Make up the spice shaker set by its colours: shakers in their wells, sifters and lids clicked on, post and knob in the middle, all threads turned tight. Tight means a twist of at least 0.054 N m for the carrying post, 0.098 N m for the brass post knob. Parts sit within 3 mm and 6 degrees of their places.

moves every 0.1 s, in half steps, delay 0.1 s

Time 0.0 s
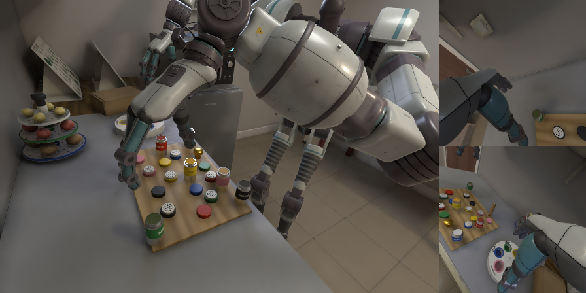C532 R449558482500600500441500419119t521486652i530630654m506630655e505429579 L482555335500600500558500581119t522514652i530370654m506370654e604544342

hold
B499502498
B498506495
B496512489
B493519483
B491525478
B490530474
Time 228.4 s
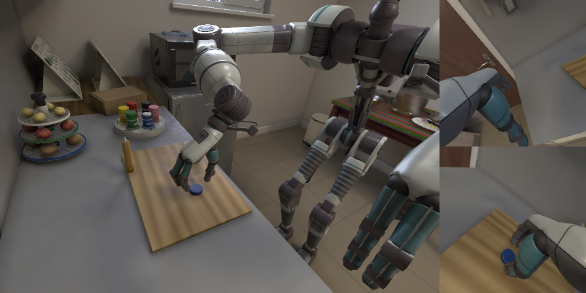C532 R496606378500600500417500444053t521522653i530595654m506595654e491526504 L564555301500600500578500562119t522514652i530370654m506370654e692541308

R500526500t500501500i500499500
R499530499t500504500i500498500
R500528500t500501500i500499500m500499500e502508496
R500516500t500499500i500501500m500501500
R500506500t500503500i500498500m500499500
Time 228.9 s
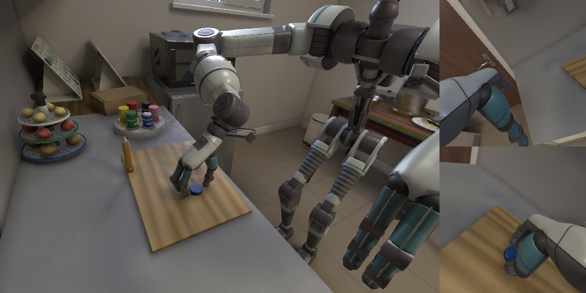C532 R496612378500600500417500444049t521524653i530593654m506594654e492529503 L564555301500600500578500562119t522514652i530370654m506370654e692541308

hold
hold
Ri500498500m500499500
Rt501503500m500499500
R499504501
R499502501
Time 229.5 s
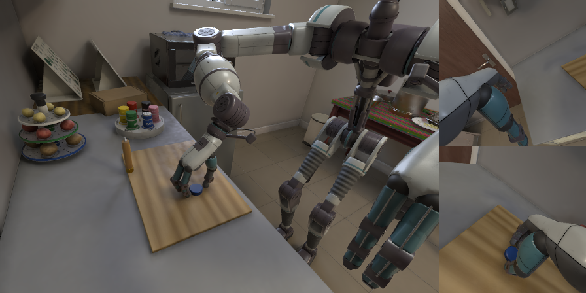C532 R496612378500600500417500444045t521526653i530591654m506592654e492529503 L564555301500600500578500562119t522514652i530370654m506370654e692541308

hold
Rt500503500i500498500m500499500
Rm500498500
Ri500498500
Rt500503499i500498500m500498500
Ri500498500
R500500500
Rt500501500m500499500
R500498500
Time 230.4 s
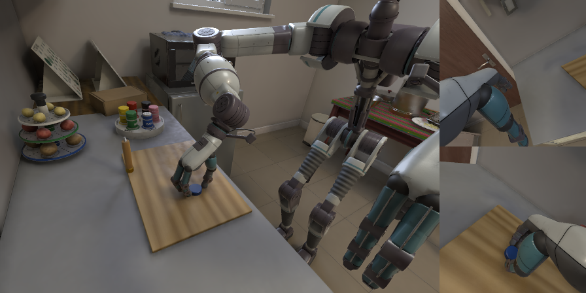C532 R496612378500600500417500444039t522530653i530588655m506589654e492529503 L564555301500600500578500562119t522514652i530370654m506370654e692541308

Rt500501500
Rt500502500i500498500
R500500500
Rm500499500
R500496500
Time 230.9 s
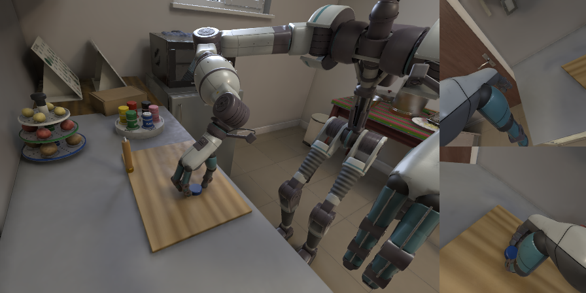C532 R496612378500600500417500444037t522530653i530588655m506588654e492529503 L564555301500600500578500562119t522514652i530370654m506370654e692541308

R500490500t500502500m500499500
R497480503i500498499
R493472510500502500500m500499500
R479462530500510500500i500498500
R464456552500520500500e497474544
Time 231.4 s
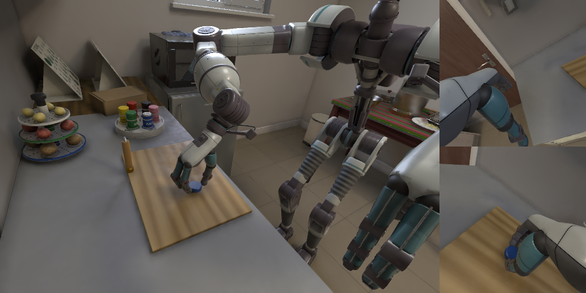C532 R495608379500600500417500444036t522530653i530587654m506587654e491527505 L564555301500600500578500562119t522514652i530370654m506370654e692541308

R448460576500530500500e498472559
R440466586500536500500t500503499e500476565
R434476594501538499500i500498499m500499500e505486567
R434476594501538499500e507486567
R434478594503538500500e509488565
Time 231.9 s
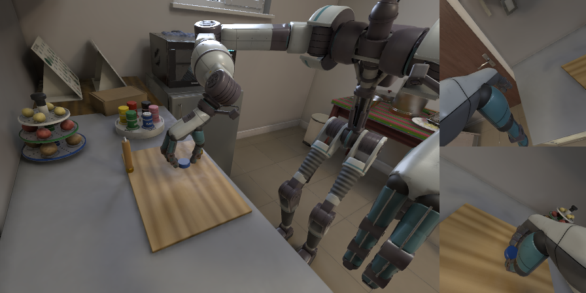C532 R483599397500600499406500467036t522531653i530587655m506587654e491522519 L564555301500600500578500562119t522514652i530370654m506370654e692541308

R434476594501540501500e509484560
R434478594501540501500e511486558
R433478595503540500500e512488557
R433478592501538499500e514490553
R433480592501538499500e514490550
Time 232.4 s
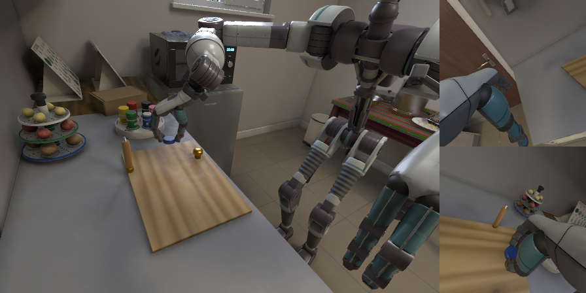C532 R466593421500600499400500501036t522531653i530587654m506587654e494519536 L564555301500600500578500562119t522514652i530370654m506370654e692541308

R436478592501538501500e514490547
R434478594501540501500e514488544
R434478594501538501500e514490542
R436478592503538500500e513488537
R439482590503536500500
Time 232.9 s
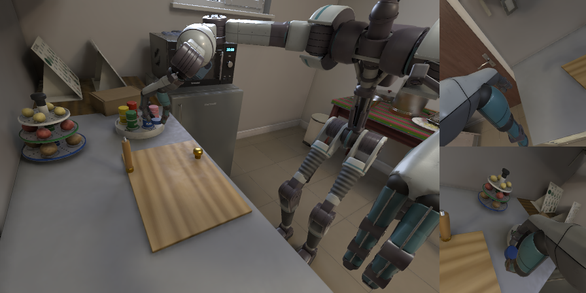C532 R449588445500600499406500534036t522531653i530587654m506587654e498516548 L564555301500600500578500562119t522514652i530370654m506370654e692541308

R440486583500534500500
R449498569501528501500
R463508554501520501500
R479516530
R490516512
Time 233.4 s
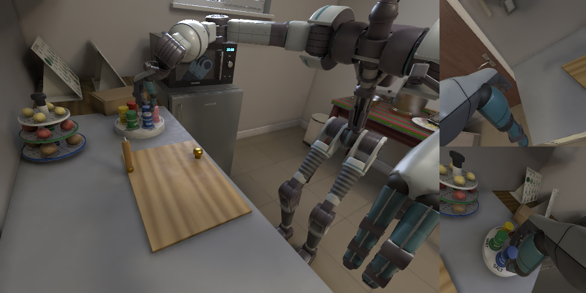C532 R436586464500600499418500558036t522531653i530587654m506587654e501516555 L564555301500600500578500562119t522514652i530370654m506370654e692541308

R497512503
hold
hold
hold
hold
R501506499
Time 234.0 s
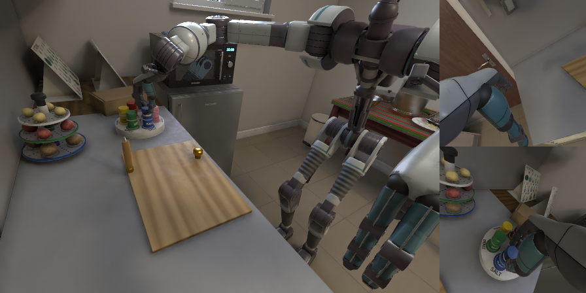C532 R434588466500600500419500558036t522531653i530587654m506587654e501517555 L564555301500600500578500562119t522514652i530370654m506370654e692541308

R503512500
R503518500e499500496
R500518500e499500496
R500514500e497498494
R500512500
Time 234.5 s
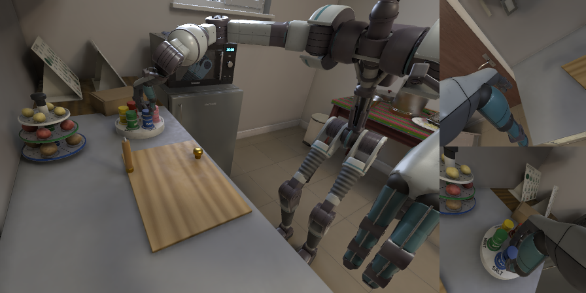C532 R434591466500600500419500558036t522531653i530587654m506587654e501517555 L564555301500600500578500562119t522514652i530370654m506370654e692541308

hold
R500502500
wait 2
Ri500498500
Rt500501500i500499500
Rt500499500i500501500m500501500
hold
Rt500499500i500501500m500502500
Rt500499500i500501500
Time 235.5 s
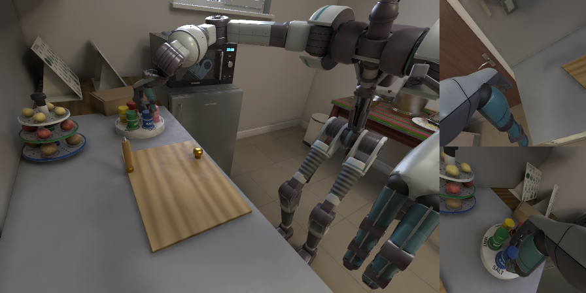C532 R435592466500600500419500558038t521530653i530588654m506587654e501517555 L564555301500600500578500562119t522514652i530370654m506370654e692541308

Rt500497500i500503500m500503500
hold
Rt500497500m500502500
Rt500497500
R500498500m500501500
R500494500
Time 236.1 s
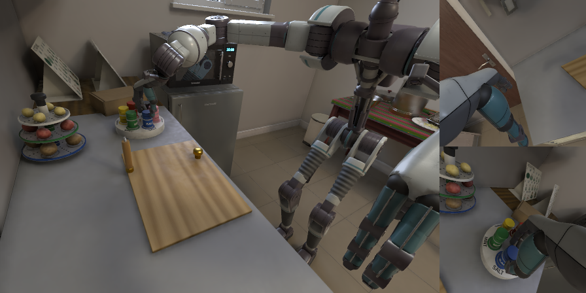C532 R434592466500600500419500558045t521526653i530591654m506591654e501517555 L564555301500600500578500562119t522514652i530370654m506370654e692541308

R500490500
R500482500500488500500
R501474501499474499500
R501474501492466500500
R503482503485468498500
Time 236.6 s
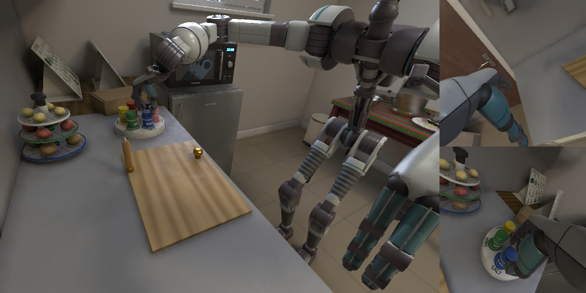C532 R435588466500600499413500549046t521525653i530591654m506592654e502516557 L564556301500600500578500562119t522514652i530370654m506370654e692541308

R503492500487478498500
hold
R500502497
Rt500501500i500499500m500499500
Rt500504500i500496500m500495500
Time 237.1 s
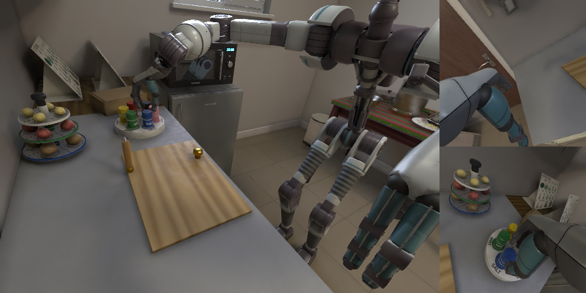C532 R435587465502600493407504537046t521525653i530591654m506592654e506515565 L564555301500600500578500562119t522514652i530370654m506370654e692541308

hold
Ri500496500m500495500
Rt500503500i500496500m500495500
Ri500496500m500495500
Ri500496500m500495500
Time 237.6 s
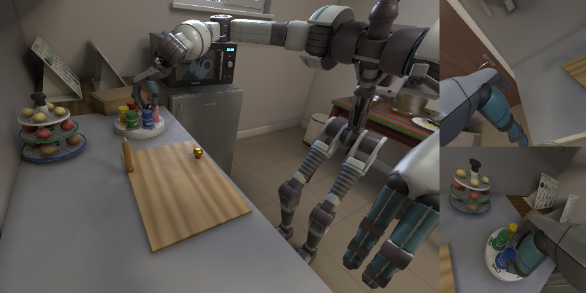C532 R435587465502600493407504537035t521529653i530585654m506584654e506515565 L564555301500600500578500562119t522514652i530370654m506370654e692541308

Rt500503500i500496500m500495500
Ri500496500m500495500
Rt500503500i500496500m500495500
Rt500503500i500496500m500495500
Rt500503500i500496500m500495500
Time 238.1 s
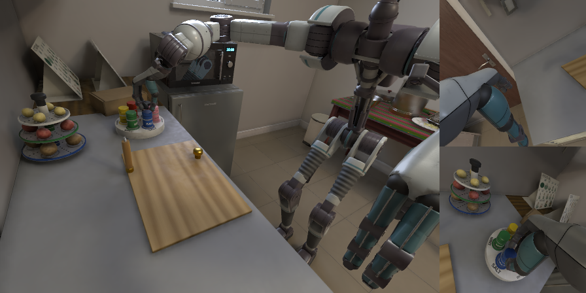C532 R435587465502600493407504537024t522533653i530579654m506576654e506515565 L564555301500600500578500562119t522514652i530370654m506370654e692541308

Rt500503500i500496500m500495500
Rt500503500i500496500m500495500
Rt500503500i500496500m500495500
Rt500504500i500496500m500495500
Rt500504500i500496500m500495500
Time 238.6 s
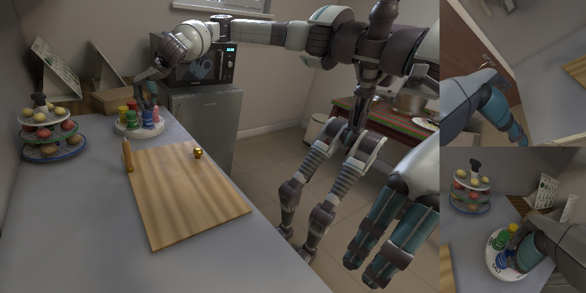C532 R435587465502600493407504537012t522537653i530573654m506568655e506515565 L564555301500600500578500562119t522514652i530370654m506370654e692541308

Rt500504500i500495500m500497500
Rt500504500i500495500
Rt499504500i500495500
Rt499504500
Rt500504500
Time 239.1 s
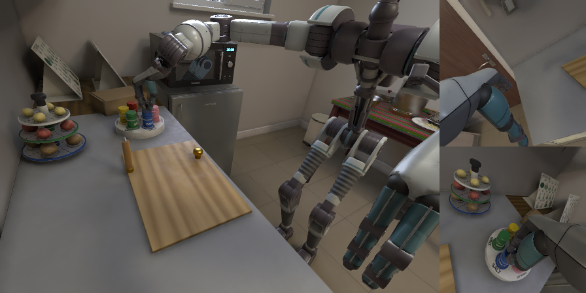C532 R435587465502600493407504537001t521544653i530566655m506564655e506515565 L564555301500600500578500562119t522514652i530370654m506370654e692541308

Rt500504500
R500508500t500504500
R500516500t500504500
R500526500t500504500
R500530500t500502499i500497499m500499499
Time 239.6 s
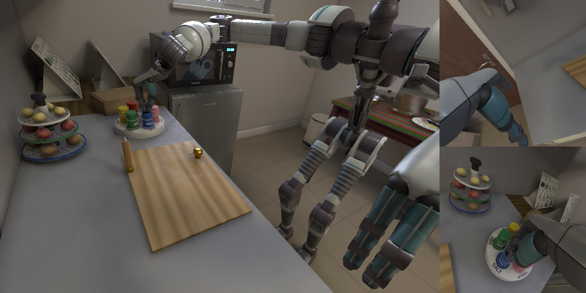C532 R435589465501600493407504537000t521549653i530565655m506564654e506516564 L564555301500600500578500562119t522514652i530370654m506370654e692541308

R501538501503500497500t500503499
R501548501506500495500
R501548499512500492500
R500548497517500489500e483504467
R500548497517500489500e483500467
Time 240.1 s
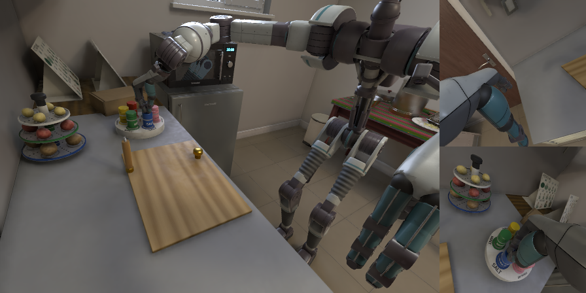C532 R435589465502600497407503537000t521548653i530563654m506563653e504516562 L565555301500600500578500562119t522514652i530370654m506370654e692541308

R501548501513500491500e488506476
hold
hold
R504522504
R503496509504498496500
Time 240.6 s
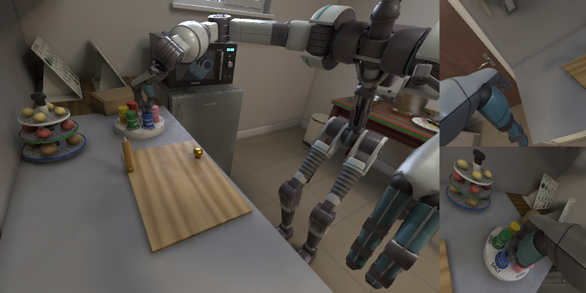C532 R435589465505600502407504538000t521548653i530562654m506563653e502516558 L565555301500600500578500562119t522514652i530370654m506370654e692541308

R507484531504486496500
R513476559503474497500t501503499
R519480573500466500500
R517494569500468500500
R511514547500478500500
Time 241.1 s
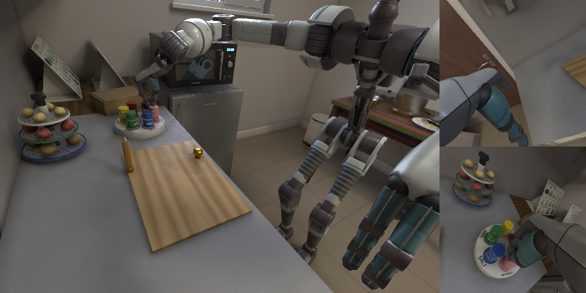C532 R437585476505600505402504521000t521549653i530564654m506563653e509514570 L564555301500600500578500562119t522514652i530370654m506370654e692541308

R502524523
R498532504
R500534500
R503538503499500499500
R504546504494500500500
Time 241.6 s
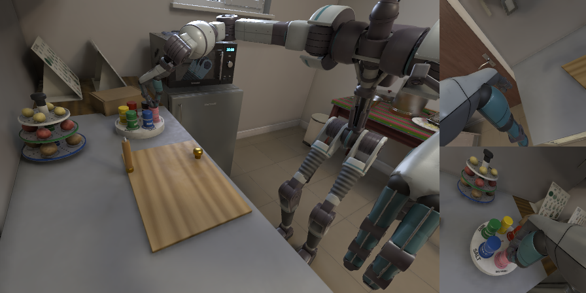C532 R438589480504600505401503514000t521548653i530562654m506563653e513515577 L565555300500600500578500562119t522514652i530370654m506370654e692541308

R501548507489502500500
R501546507485502498500
R500546506487500498500
R501546504493500498500
hold
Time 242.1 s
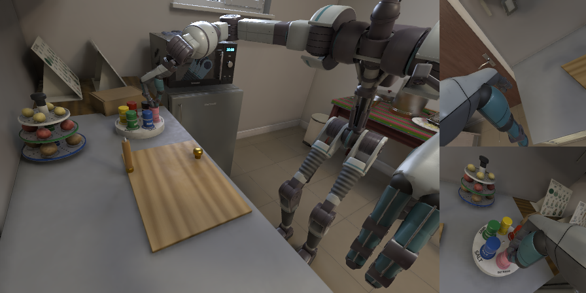C532 R438589481502600494401503514000t520548653i530562654m506563653e517515581 L565555301500600500578500562119t522514652i530370654m506370654e692541308

hold
hold
R500518500
R496494504
R475482520e507488510
R456474538
